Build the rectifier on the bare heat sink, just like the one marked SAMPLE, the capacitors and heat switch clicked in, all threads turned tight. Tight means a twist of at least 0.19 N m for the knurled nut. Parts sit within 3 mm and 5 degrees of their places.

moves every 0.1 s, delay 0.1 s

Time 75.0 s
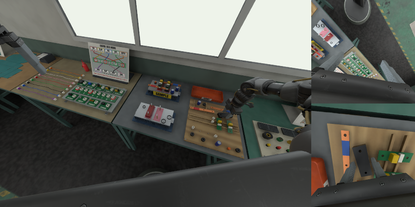C552 R630673355500600500501500400046e633565307 L408546307500600500406500465110e378478250

R500504500
hold
hold
R500500500500499500460
R500500500500499500460
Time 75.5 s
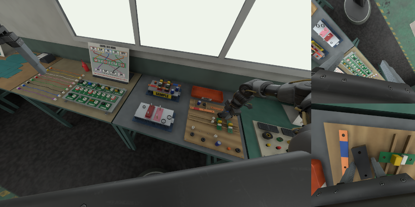C552 R630675355500600500501500400046e633566307 L408546307500600500406500465110e378478250

R500500500500500500460
R500500500500500500460
R500500500500500500490
R500500500500500500490
R499499500500500500490
R498493500
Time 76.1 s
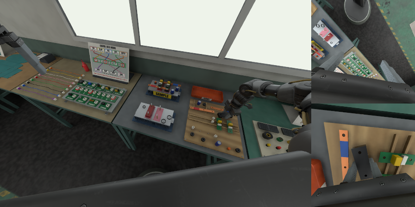C552 R630675355500600500501500400035e633566307 L408546307500600500406500465110e378478250

R495486500500499500500
R483477499500495500500e504484500
R468472498500491500500e502480502
R454473498500487500500
R445479498499485500500
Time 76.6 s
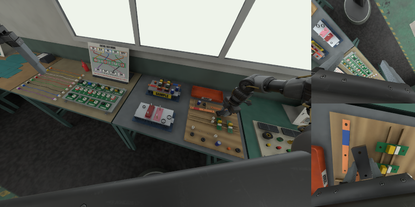C552 R619665355500600501512501401035e634559307 L408545307500600500406500465110e378478250

R441485498499483500500
R440487498499483500500
R440488498500483500500
R440488498500483500500e475494523
R440489497500483501500e472492524
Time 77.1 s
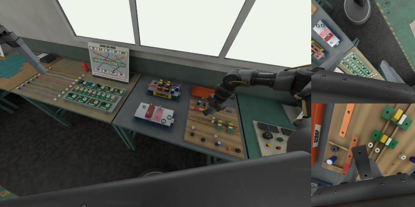C552 R589658354500600500540500409035e624556317 L408545307500600500406500465110e378478250

R441488498500483500500
R441488498500483500500
R440489498500483500500
R439489498499483500500
R440488498500483500500e455494523
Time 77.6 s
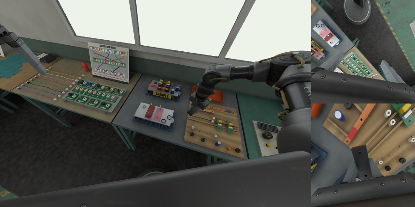C552 R559653353500600500565500424035e606554329 L408546307500600500406500465110e378478250

R441488498500483500500e453492521
R441488498500483501500e453491518
R441488498500484501500
R440488497500483501500
R440489497500483500500
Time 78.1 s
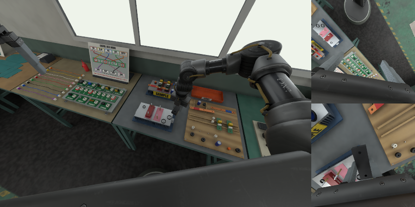C552 R530647352500600500584500447035e582550338 L408546307500600500406500465110e379478250

R441490498500483500500
R448494498500486500500
R457498499500488500500
R472503499500492500500e472500501
R485505499501495501500e483500498
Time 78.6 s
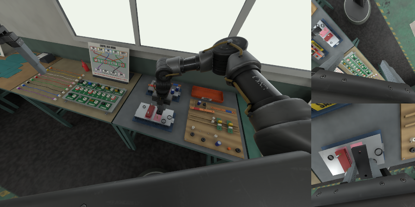C552 R506645351501600500595499467035e560550340 L408546307500600500406500465110e379478250

R494504499e493501500
Le500499500
R500499500500500500500
hold
hold
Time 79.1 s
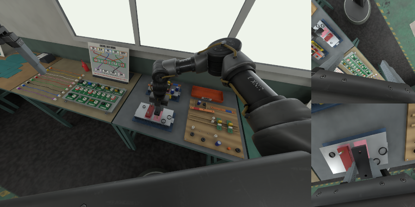C552 R504646351500600500595500469035e558550340 L408545307500600500406500465110e379478250

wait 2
R501500500
hold
R500502500
R500504500
R500506500
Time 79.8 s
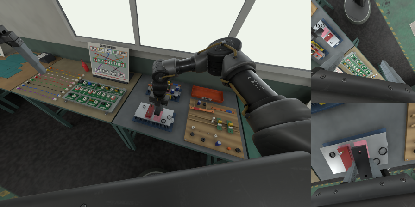C552 R504647351500600500595500469035e558551340 L408545307500600500406500465110e379478250

R500506500
R500506499
R500506499
R500505499
R500505500
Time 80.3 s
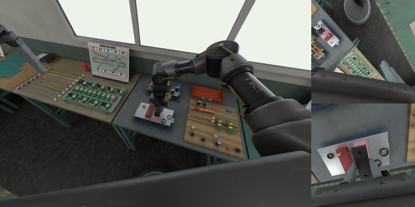C552 R504650351500600500595500469035e557553340 L408545307500600500406500465110e379478250

R500505500
R500506500
R500506500
R501506500
R501506500
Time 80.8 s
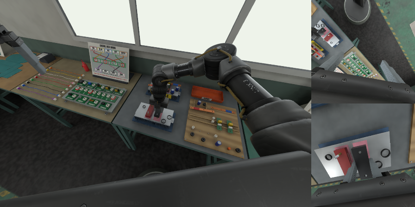C552 R504653351500600500595500469035e557555340 L408545307500600500406500465110e379478250

R500505500
R500505500
R500505499
R500506499
R500506500
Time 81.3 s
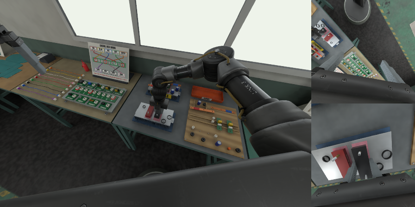C552 R505656351500600500595500469035e556558340 L408545307500600500406500465110e379478250

R500506500
R500505500
R500505500
R500505500
R500505499
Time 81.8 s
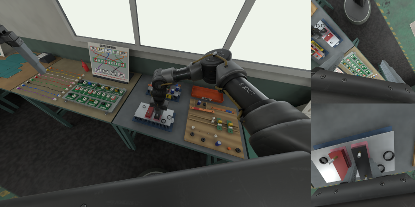C552 R504659351500600500595500469035e556560339 L408545307500600500406500465110e379478250

R500505499
R501503500
hold
hold
R500500500
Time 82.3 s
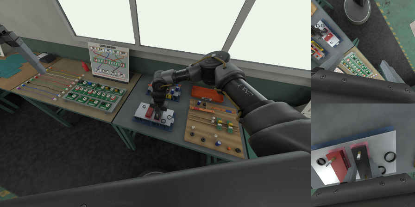C552 R505661351500600500595500469035e556561339 L408545307500600500406500465110e379478250

hold
R500500500500500500511
hold
hold
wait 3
R500497500
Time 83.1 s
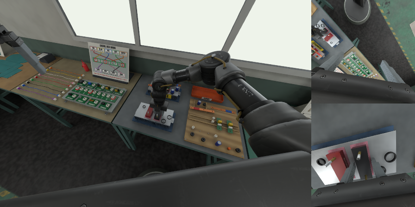C552 R505661351500600500595500469046e556561339 L408545307500600500406500465110e379478250

R500490500
R500479500e501483502
R500468500e503474502
R506463500500502500500
R516468502500506500500
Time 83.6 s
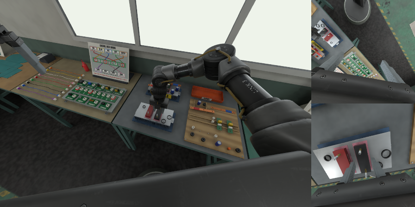C552 R505650351500600500595500468046e558552340 L408546307500600500406500465110e379478250

R530480505499511500500
R545493508499517500500
R555503510499521500500
R558510510500522500500
R558513510500522500486
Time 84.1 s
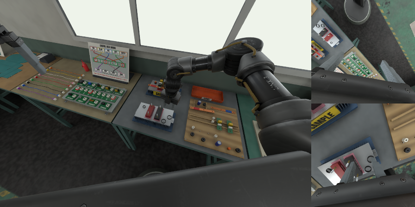C552 R526647355500600500582500443046e578551339 L408545307500600500406500465110e378478250

R558514510500522499500e545507489
R557514510500522500500e543506488
R556513511500522500500
R557514511500522500500
R557514510500522500500
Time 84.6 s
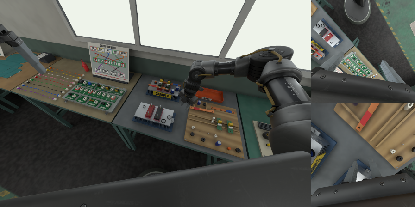C552 R555654360500600500555500416032e600555332 L408545307500600500406500465110e379478250

R558514510500522500500
R558514510500522500500
R557514510500522499500e525506484
R557514510500522499500e521506486
R557514510500522500500e519508487
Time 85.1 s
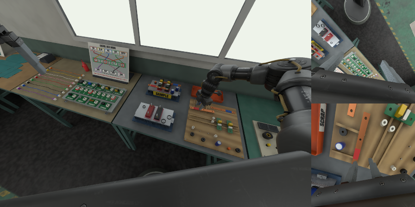C552 R584661366500600499519500402032e614559324 L408546307500600500406500465110e378478250

R558515510500522500500e517510486
R558514511501522500500e513509489
R556514510501521499500
R551515509500520499500
R543515508500517500500
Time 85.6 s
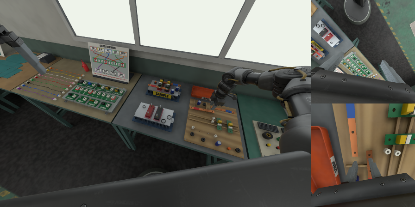C552 R612668370500600499482499402032e619565320 L408545307500600500406500465110e378478250

R531513506501512500500
R519511504501507499500
R509508502500503499500
hold
hold
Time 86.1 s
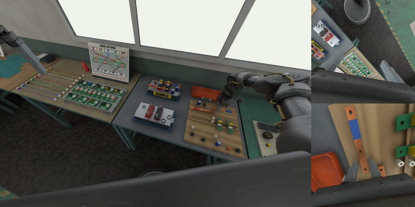C552 R621673372500600499470500405032e617570321 L408545307500600500406500465110e379478250

hold
hold
R500502500
R500505500
R499507500
R499506500
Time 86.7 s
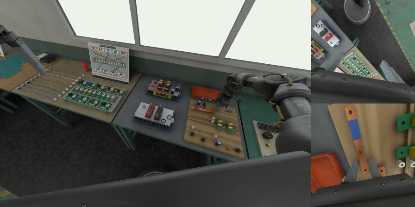C552 R621675372500600500470500405032e616571321 L408545307500600500406500465110e379478250

R500504500
hold
hold
hold
R500500500500500500468
hold
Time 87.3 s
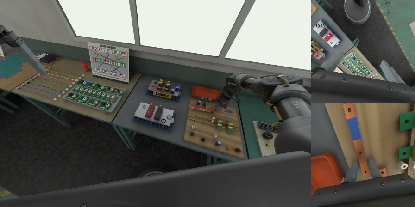C552 R621676372500600500470500405032e616572321 L408545307500600500406500465110e379478250

hold
hold
hold
hold
R499497499
R497491499
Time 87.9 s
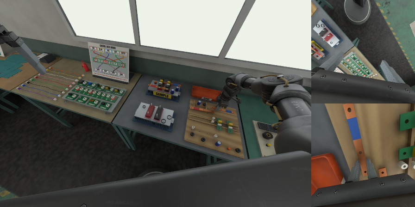C552 R621676372500600500470500404019e616572321 L408545307500600500406500465110e379478250

R488484499
R474478498
R460476497500500500500
R449478496
R443482495e493489507
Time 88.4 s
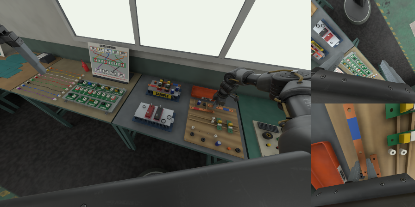C552 R607666371500600500470500405019e619565320 L408545307500600500406500465110e379478250

R442485495e487490511
R442487495
R443487496
R442487495
R443487495
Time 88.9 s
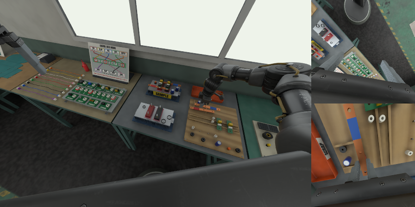C552 R578660369500600500470500405019e611562326 L408546307500600500406500465110e379478250

R441487495500501500500
R442487495e467495517
R442487495e463494517
R442487495e462495515
R442487495e458493515
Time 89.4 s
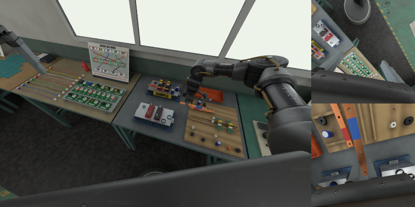C552 R549654366500600500469500405019e594561334 L408546307500600500406500465110e379478250

R442488495e454486514
R442487495e450480513
R443487495e449482510
R443487495
R443488495
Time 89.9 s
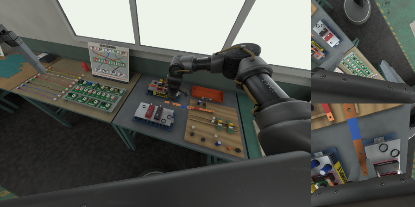C552 R521647364500600500469500405019e570553340 L408545307500600500406500465110e379477250

R447493495e450492500
R455497496e455493499
R467501498e466497498
R480506498e479505498
R491506499e490504498
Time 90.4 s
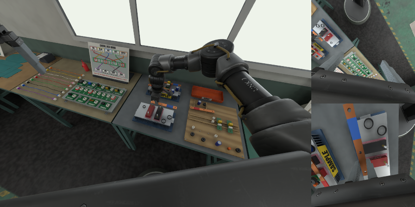C552 R501646362500600500469500405019e551552339 L408545307500600500406500465110e379478250

Re496503500
hold
hold
hold
hold
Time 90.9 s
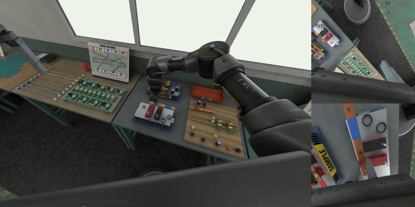C552 R499647362500600500469500405019e550553339 L408545307500600500406500465110e379477250

hold
R501501500
R501503500
R501505499
R500506499
R500506500
